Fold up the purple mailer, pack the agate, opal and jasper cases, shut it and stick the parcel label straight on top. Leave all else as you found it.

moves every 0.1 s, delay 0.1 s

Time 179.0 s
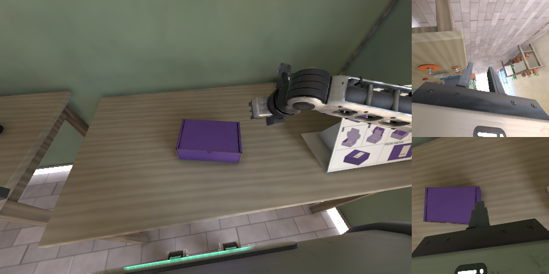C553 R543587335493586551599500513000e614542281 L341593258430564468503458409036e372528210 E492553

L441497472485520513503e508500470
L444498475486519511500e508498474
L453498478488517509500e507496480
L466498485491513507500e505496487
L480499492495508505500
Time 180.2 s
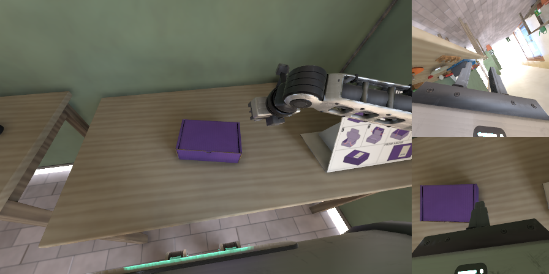C553 R543587335494587550599500512000e613542282 L312592245410540483485435425039e375527198 E492553

hold
hold
hold
B499500498
B495500490
B489500478
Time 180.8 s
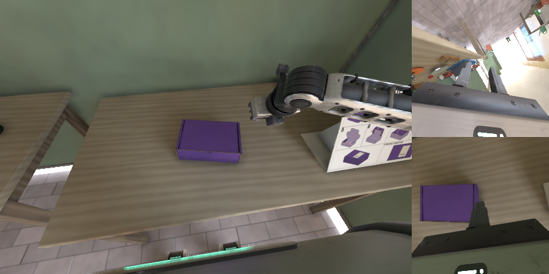C553 R543587335494587550599500512000e614542281 L312592245410540483485435425039e375527198 E493553

R501500499 L501499500 B483501465
L501499501 B478501454
B474501445
R501500499 B471501437
L500500500 B468502431
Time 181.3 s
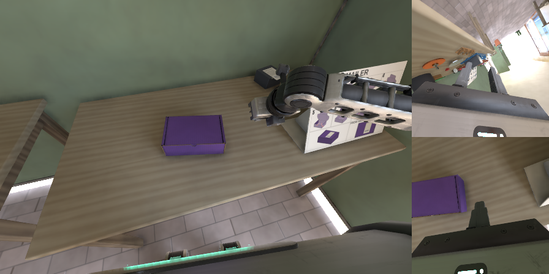C553 R543587335494587550599500512000e615542277 L312592245410540483485435425039e375527200 E493553

B465503426
L500500500 B464503424
B464503424
B466502426
B468502430
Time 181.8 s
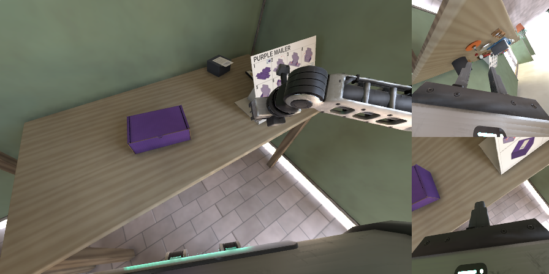C553 R543587335494587550599500512000e614542282 L312592246410540482485435425039e375527199 E492553

B470502436
B473502444
B478501453
B483500464
L500501500 B489500475
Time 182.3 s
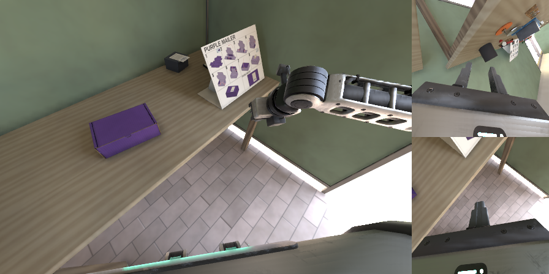C553 R543587335494586550599500512000e614542280 L313592246410540482485435425039e375527199 E492553

R499500501 L500500499 B495500487
R498500501 L499501498 B501500494
B508500490
L500500500 B516500478
L500499502 B524499465
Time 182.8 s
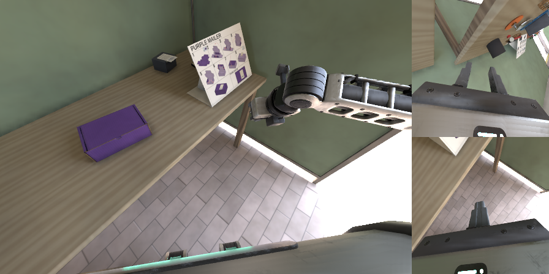C553 R543587335494586550599500512000e614542282 L312592245410540483485435425039e375527201 E493553

R501501501 L500500503 B531499455
B538498447
L501500502 B543498439
B548497432
B551496427
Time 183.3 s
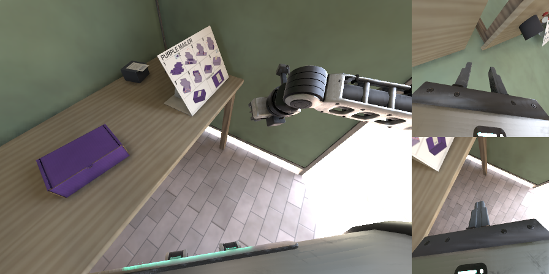C553 R543587335494587550599500512000e615542282 L313592246410540483485435425039e374527205 E493553

R501500500 B553496424
B554496422
R501500500 L500500500 B555496422
B553496424
B550497428
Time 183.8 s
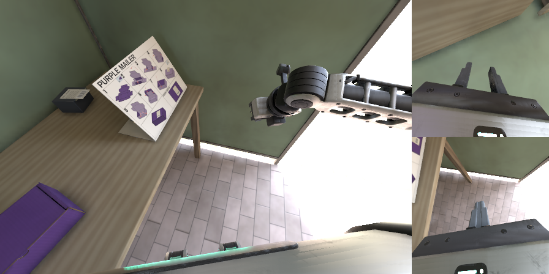C553 R543587335494587550599500512000e615542281 L313592246410540482485435425039e374527205 E493553

B547497433
B542497440
B537498448
L500499498 B530499457
R499499499 B523499467
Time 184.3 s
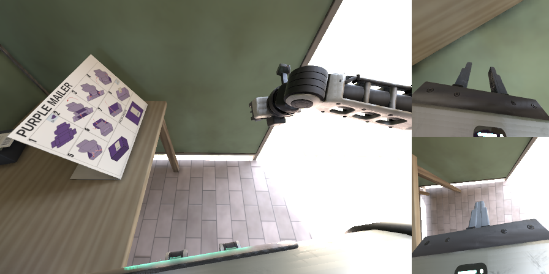C553 R543587335494587550599500512000e614542281 L312592246410540482486435425039e374527201 E492553

L500500498 B515500478
R499499500 B507500490
L500500497
hold
R500500500
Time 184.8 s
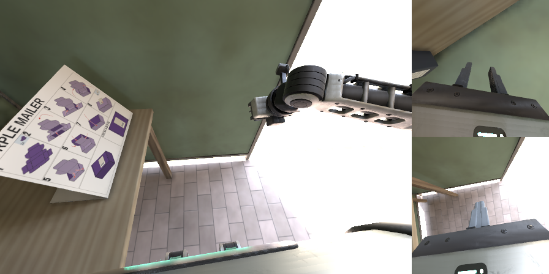C553 R543587335494587550599500512000e613542282 L313592245410540482485435425039e375527198 E492553

hold
hold
hold
hold
E509497
E531493
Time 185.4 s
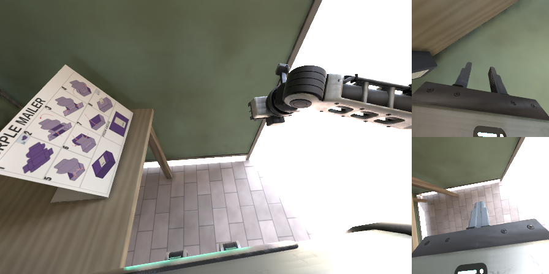C553 R543587335494587550599500512000e613542282 L313592245410540483485435425039e375527198 E493553

E562486
E594479
E622473
E641469
E651467
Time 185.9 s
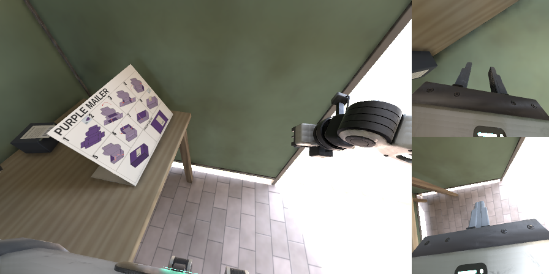C547 R583589306515587548595500470000e625544229 L336594320411540521456435438039e373529251 E517547

E650467
E638470
E617474
E588481
E553488
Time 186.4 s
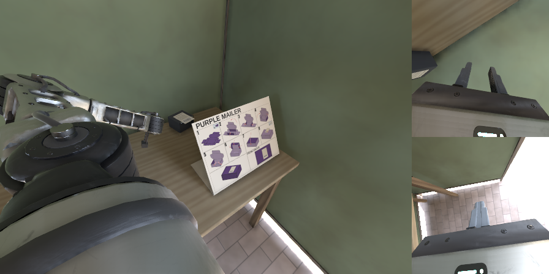C538 R614593227544587525549500413000e592548142 L443598405449540576425435485039e423533329 E560538

hold
hold
hold
hold
hold
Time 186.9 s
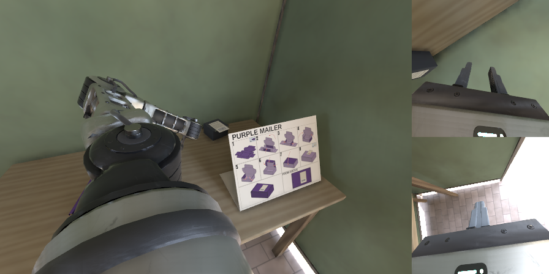C536 R613594212546587519537500407000e580549130 L467599411460540582424435495039e437534338 E568536

hold
L510503503501510505500
L521506507501520511500
L530509509501528515500
L535510509502533517500
L537511509502535518500
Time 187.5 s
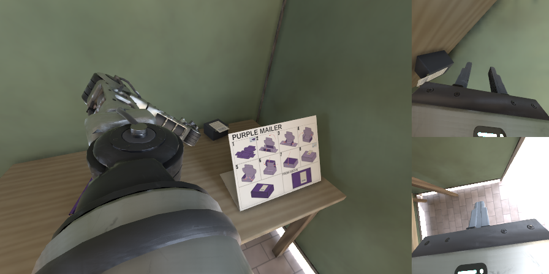C536 R613594212546587519537500407000e580549130 L478602414487532594442421520039e441532340 E568536

L538512508502535519500e506500505
L538512507502536519500e509500504
L539513506502536518500
L538513505502536518500
L537513505502535518500
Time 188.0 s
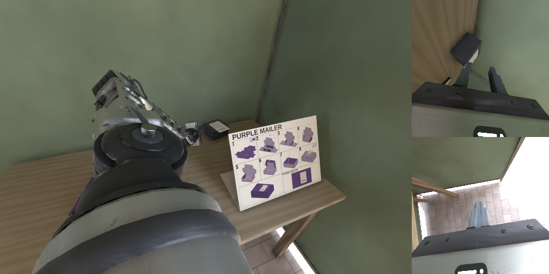C536 R613594212547587519537500407000e580549130 L500609418539533586495408538039e446532344 E568536

L534514506502531516500
L531516508501525513500
L525516511501516509500
L520515513501508505500
L514512511
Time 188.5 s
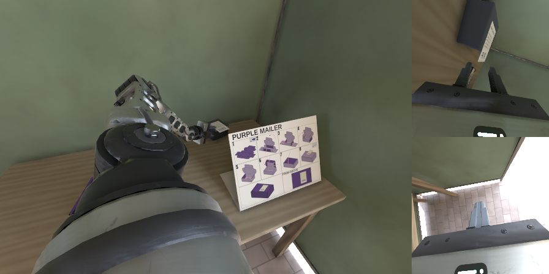C536 R613594212546587519537500407000e580549130 L515617423561542567528409531039e458538349 E568536

L508507508
L503503504
L501501501
hold
hold
hold
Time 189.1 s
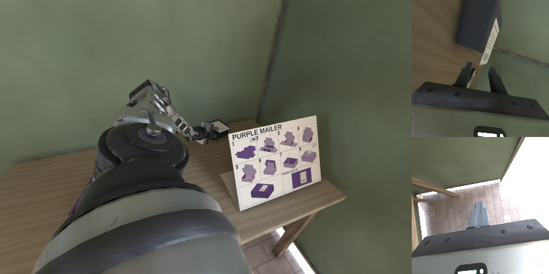C536 R613594212546587519537500407000e580549130 L517619425561542567528409531039e462540350 E568536

hold
L499499500
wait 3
L507503505
L513506509499501500500
L516506512
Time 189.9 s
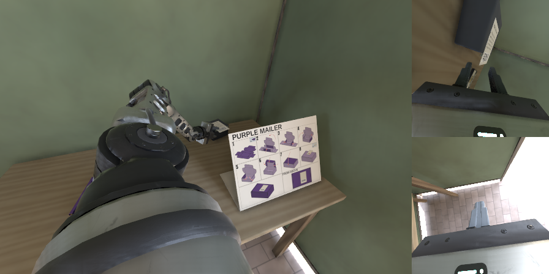C536 R613594212547587519537500407000e580549130 L519620427561542567528409531039e465541350 E568536

L513503513500500500495
L510501511
L507500508500500500461
L504499505
hold
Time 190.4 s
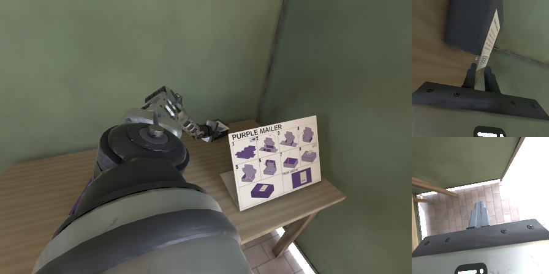C536 R613594212546587519537500407000e580549130 L525621432562542566529409531000e471545351 E568536

hold
L500501501
L500496501
L500490501
L501482501
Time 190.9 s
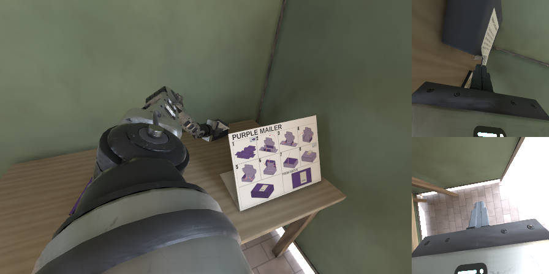C536 R613594212546587519537500407000e580549130 L525620432562543566529410531000e469543351 E568536

L502476502
L502468502
L499464500
L496468494
L492475487501502500500
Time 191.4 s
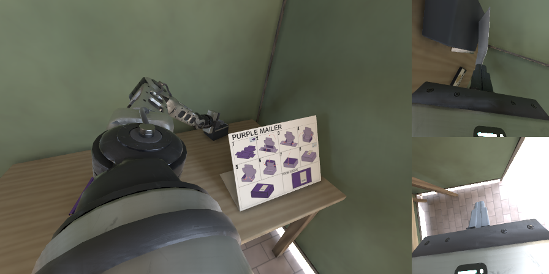C536 R613594212546587519537500407000e580549130 L525604433562543566529409531000e457536348 E568536

L486482475502505500500
L480488463502508500500
L475494454503509501500
L473499449503510501500
L474501450503510500500e469485475
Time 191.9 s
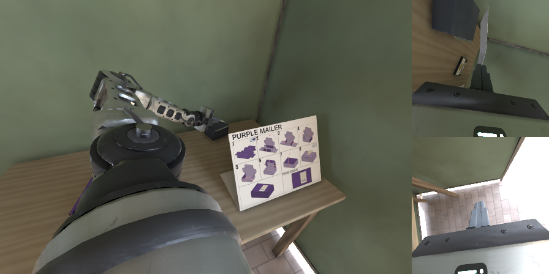C536 R613594212546587519537500407000e580549130 L513597412569541560534409523000e437529338 E568536

L476502454502509500500e475485477
L481502465501507500500e484488484
L488502477501505500500
L494503489
hold
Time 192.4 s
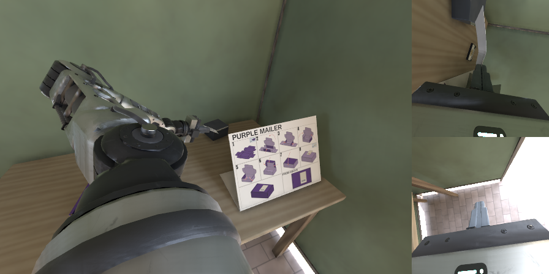C536 R613594212547587519537500407000e580549130 L504597396575539553536408516000e429524330 E568536

L500500499
hold
L500500500
hold
hold
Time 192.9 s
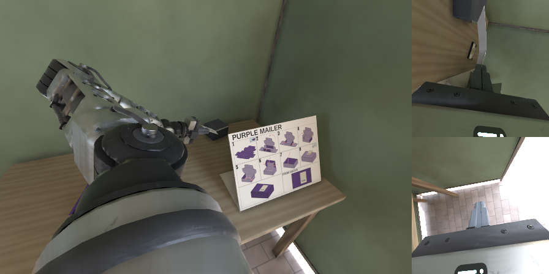C536 R613594212546587519537500407000e580549130 L504598396575539553536408516000e429524330 E568536

B498500503
B493500510
B485500521
R499499500 L498500500 B477499533
B469499544
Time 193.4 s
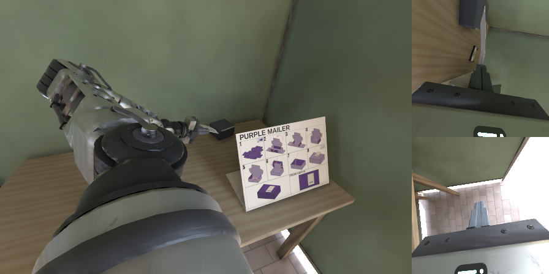C536 R613594212546587519537500407000e580549130 L504598396575539553536408517000e429524330 E568536

B463498553
R499499501 L498500500 B458498561
B453497567
B450497572
R500500500 L499499499 B447496576
